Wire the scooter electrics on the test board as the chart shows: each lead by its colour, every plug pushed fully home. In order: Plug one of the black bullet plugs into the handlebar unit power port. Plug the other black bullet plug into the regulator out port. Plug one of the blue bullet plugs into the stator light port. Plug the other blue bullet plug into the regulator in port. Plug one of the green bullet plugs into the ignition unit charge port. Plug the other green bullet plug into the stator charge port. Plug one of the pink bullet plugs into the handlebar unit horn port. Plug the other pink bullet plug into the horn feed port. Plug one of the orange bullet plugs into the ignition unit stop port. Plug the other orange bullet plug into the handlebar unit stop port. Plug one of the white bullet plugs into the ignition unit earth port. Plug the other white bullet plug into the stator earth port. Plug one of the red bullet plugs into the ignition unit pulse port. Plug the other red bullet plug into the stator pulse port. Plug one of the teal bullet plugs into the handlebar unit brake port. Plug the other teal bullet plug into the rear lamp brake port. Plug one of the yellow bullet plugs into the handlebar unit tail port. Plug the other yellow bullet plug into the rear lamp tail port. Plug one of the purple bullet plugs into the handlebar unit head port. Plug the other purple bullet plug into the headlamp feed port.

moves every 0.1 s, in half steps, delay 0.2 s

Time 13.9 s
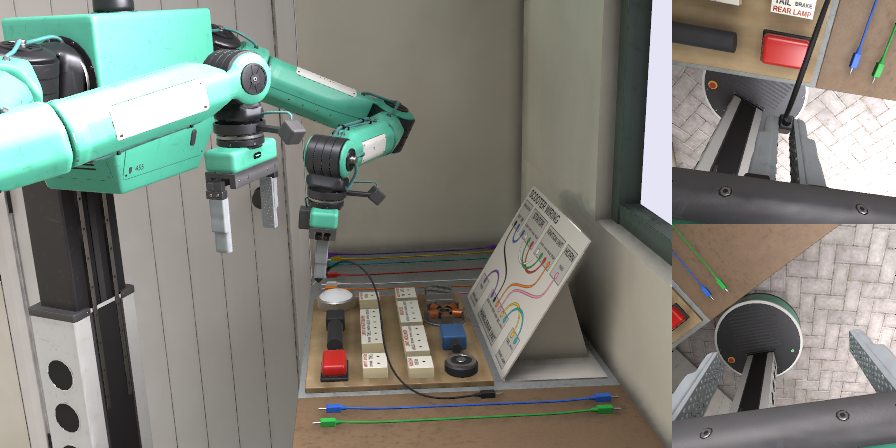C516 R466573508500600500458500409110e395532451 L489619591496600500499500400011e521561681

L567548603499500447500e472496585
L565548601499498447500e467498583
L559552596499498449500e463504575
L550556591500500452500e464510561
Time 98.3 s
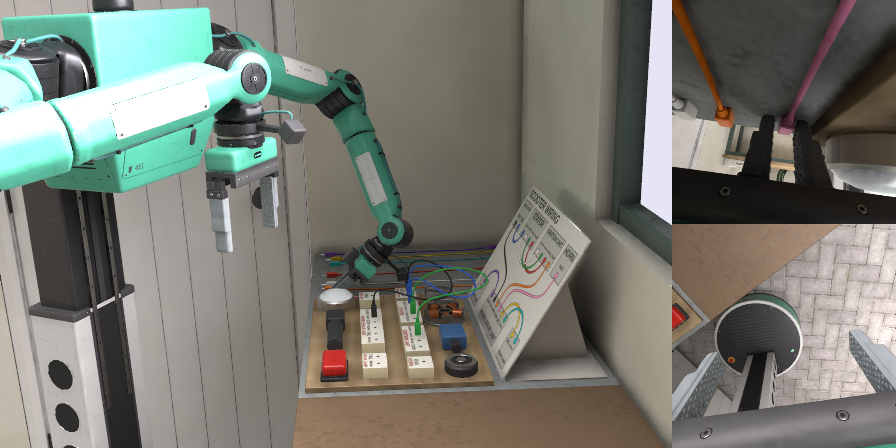C516 R466573508500600500458500409110e395532451 L486666689427569500500500400018e496551732

hold
L498498499
hold
L498498499500500500482
hold
L498500500
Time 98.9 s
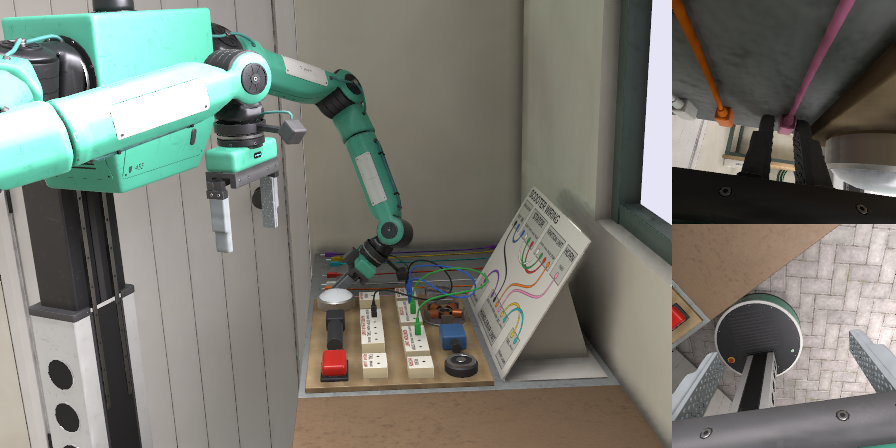C516 R466573508500600500458500409110e395532451 L486666689427569500500500400018e496551732

hold
L498500500
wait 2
L500492500
L502480501
L499460504
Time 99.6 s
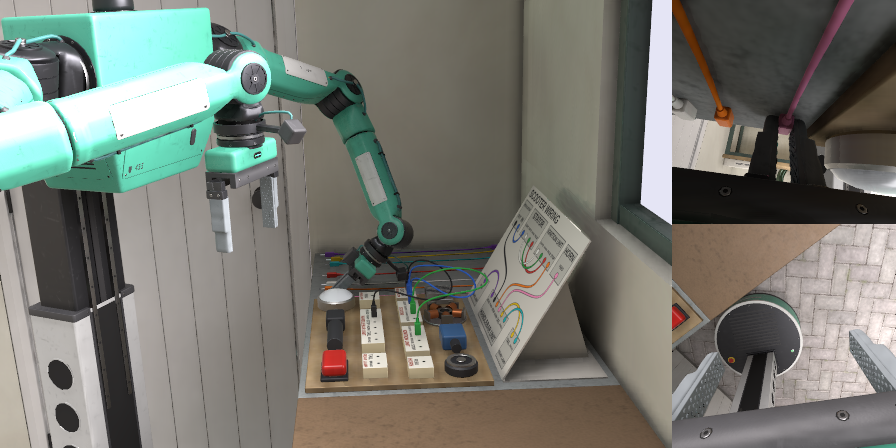C516 R466573508500600500458500409110e395532451 L486666689427569500500500400011e496551732

L494442510
L485420516
L475402523
L464390528
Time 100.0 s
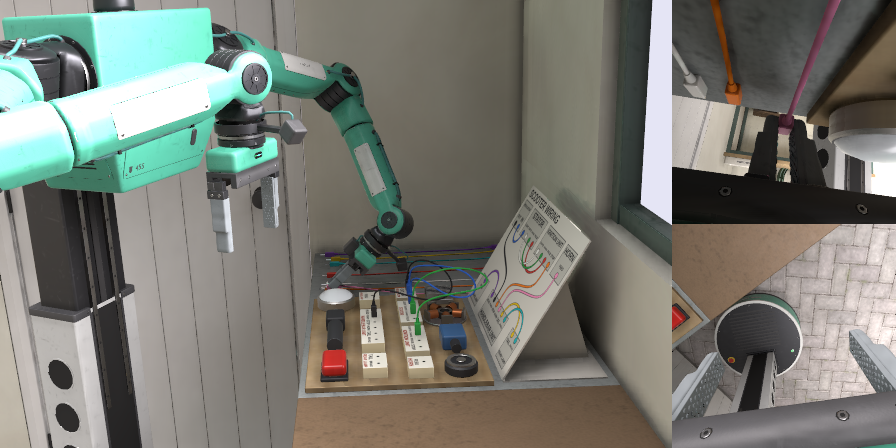C516 R466573508500600500458500409110e395532451 L486656691428569501500500400011e492542739

L458384531
L457382534498500500500
L457382534
L458386531491504496500
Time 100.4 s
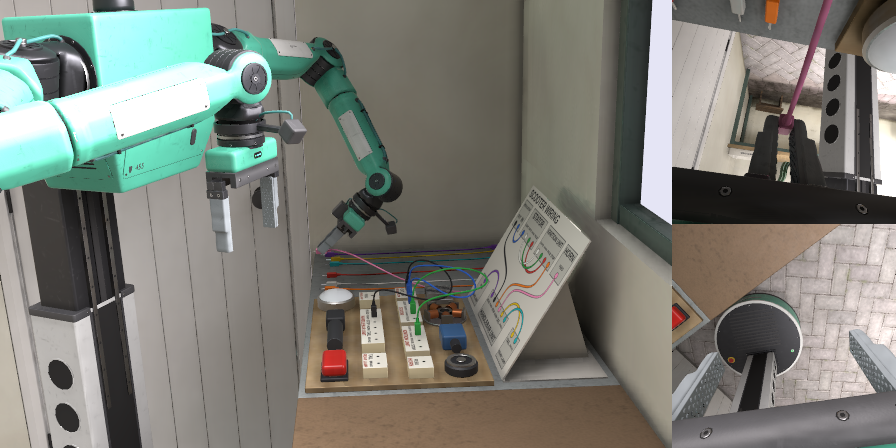C516 R466573508500600500458500409110e395532451 L479633697428569500500500400011e478525751

L464394521483508490500e398426536
L480414501473512482500
L500440475465516474500
L527472444461518469500
